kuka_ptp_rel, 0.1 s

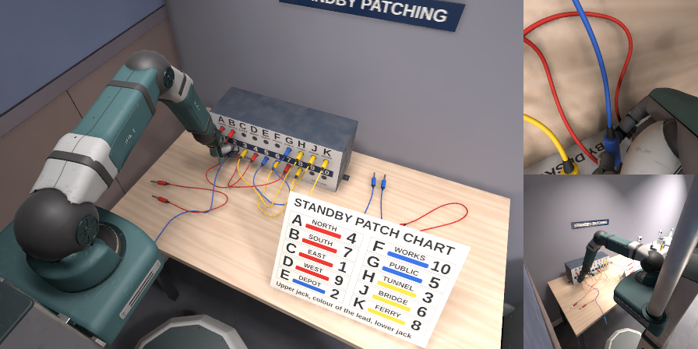R joints -10 76 81 -9 -107, 687 68 51, 66 -47 -58, -1 77 -63, 1, tips 20 35 105, 18 57 108, 6 45 62. Torso joints 792. Base. Camera -69 -433 963, 58 30 -76, 42 -91 -5

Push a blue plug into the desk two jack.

PTP_REL {A1 0.11, A2 0.37, A3 -0.58, A4 -0.33, A5 -0.61}
GRIP(0.0)
